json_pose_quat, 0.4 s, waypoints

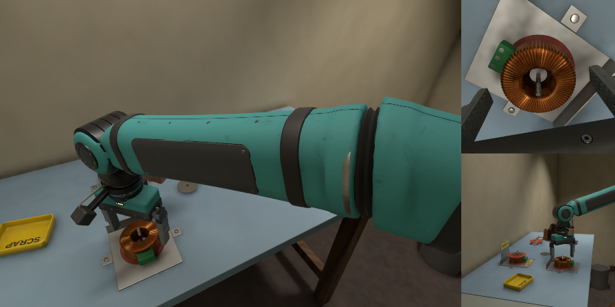R 544 274 52, 0 0 -100, 72 70 0, 110. Camera 146 277 506, 71 -40 -58, -49 -87 0
{"arm": {"position": [0.544, 0.274, 0.052], "rotation": [0.000, 0.388, 0.922, 0.000], "gripper": 0.110}}

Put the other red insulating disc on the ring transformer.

{"arm": {"position": [0.586, 0.208, 0.102], "rotation": [0.000, 0.418, 0.909, -0.001]}}
